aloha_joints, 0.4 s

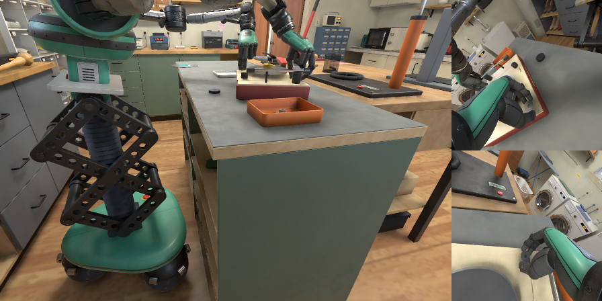R joints 106 44 -101 87 59 -89 99, 621 -280 931, 0 0 -100, 59 -81 0, 21, tips 13 27 124, 24 64 125, 5 63 125, -10 42 56, -22 42 51. L joints 92 14 -78 58 114 -85 -73, 541 -28 933, 0 0 -100, 45 89 0, 22, tips 17 -27 124, 25 -63 125, 7 -64 126, -10 -42 56, -22 -41 51. Torso joints 216. Base. Camera 72 -900 1057, 37 80 -47, 91 -41 1
[1.608, 0.236, -1.356, 1.014, 1.990, -1.480, -1.280, 0.22, 0.017, -0.027, 0.124, 0.025, -0.063, 0.125, 0.007, -0.064, 0.126, -0.010, -0.042, 0.056, -0.022, -0.041, 0.051, 1.857, 0.764, -1.765, 1.514, 1.028, -1.556, 1.720, 0.22, 0.013, 0.027, 0.124, 0.024, 0.064, 0.125, 0.005, 0.063, 0.125, -0.010, 0.042, 0.056, -0.022, 0.042, 0.051, 0.216, 0.000, 0.000, 0.000]

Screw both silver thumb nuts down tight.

[1.673, 0.489, -1.486, 1.480, 1.749, -1.030, -0.394, 0.38, 0.015, -0.021, 0.124, 0.024, -0.074, 0.125, 0.006, -0.072, 0.126, -0.010, -0.041, 0.062, -0.021, -0.040, 0.054, 1.877, 0.980, -1.778, 1.652, 1.102, -1.110, 1.046, 0.37, 0.014, 0.021, 0.124, 0.024, 0.072, 0.125, 0.006, 0.072, 0.125, -0.010, 0.041, 0.060, -0.022, 0.041, 0.054, 0.216, 0.000, 0.000, 0.000]
